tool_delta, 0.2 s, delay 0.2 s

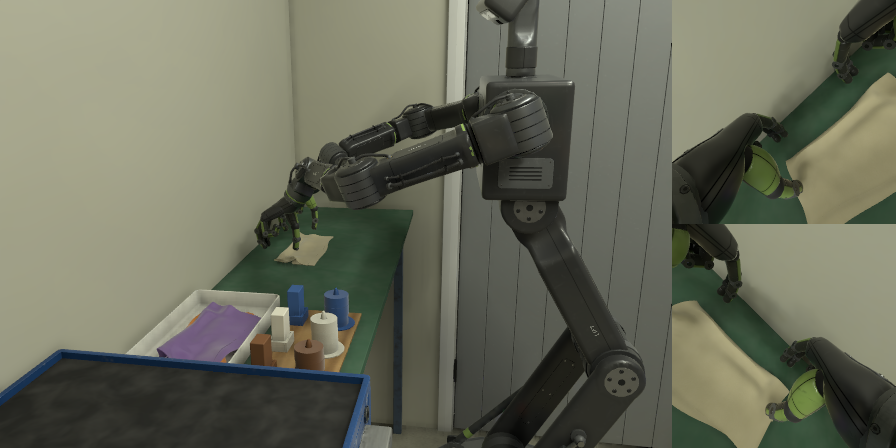R -116 490 1689, 1 100 -1, -100 1 1, 66, tips 15 6 124, 24 87 125, 6 88 125, -10 40 66, -21 39 59. L -156 488 1513, 1 100 1, 93 -1 -36, 69, tips 15 -4 124, 24 -89 126, 6 -89 126, -10 -41 66, -22 -39 59. Base. Camera 532, -1 28 96, 100 2 0

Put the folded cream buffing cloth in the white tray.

R499498515500499500501t501499499i500500500m500500500r500500500l500500499 L499499517501500501499t500501500i500500500m500500500r500500499l500500500 B500500500
